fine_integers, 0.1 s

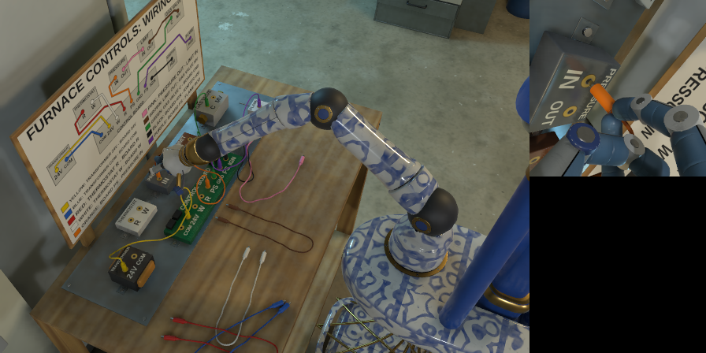R 808 43 925, 73 2 -68, 68 6 73, 13, tips 0 28 102, 8 0 142, -7 -2 142. Base. Camera 127 798 2071, 26 -58 -77, -91 -42 1
80757,4316,92508,16755,17889,7527,1290,0,2819,10225,756,-39,14232,-742,-162,14192,0,0,0

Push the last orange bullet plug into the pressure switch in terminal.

80665,4301,91877,16751,17887,7535,1304,0,2827,10216,-706,-228,13414,654,-273,13486,2,-3,0
